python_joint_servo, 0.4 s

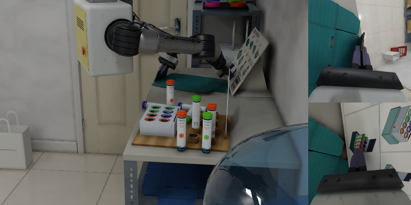R joints 80 -11 -111 49 43 -40 10, 696 161 918, 72 25 -64, 69 -22 69, 0. L joints 78 61 -104 95 115 -93 -102, 389 361 903, -63 -22 -74, -63 70 32, 3. Torso joints 359. Base. Camera -374 -1730 1528, 31 89 -34, 94 -33 0
right.servo_j([1.395, -0.189, -1.936, 0.854, 0.754, -0.702, 0.166])
right.gripper.move(0.000)
left.servo_j([1.360, 1.068, -1.812, 1.658, 2.009, -1.617, -1.775])
left.gripper.move(0.003)
torso.move(0.359)
base.move(0.000, 0.000, 0.000)

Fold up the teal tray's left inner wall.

right.servo_j([1.383, -0.188, -1.942, 0.812, 0.762, -0.680, 0.143])
right.gripper.move(0.005)
left.servo_j([1.353, 1.061, -1.820, 1.657, 2.018, -1.634, -1.777])
left.gripper.move(0.000)
